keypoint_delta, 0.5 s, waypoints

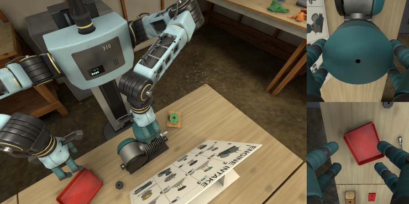R -309 507 151, 1 100 0, 55 0 -84, 54, tips 18 -35 131, 19 35 131, -19 34 131, -19 -35 131. L -63 505 268, 0 100 0, -54 0 84, 83, tips 19 50 131, 19 -50 131, -19 -50 131, -19 50 131. Base. Camera 723, -5 79 61, 100 7 0

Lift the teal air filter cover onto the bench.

R500500500497500504502500497t500500500i500500500m500500500r500500500 L500463500508501487492501513t500489500i500518500m500518500r500481500 B500500500
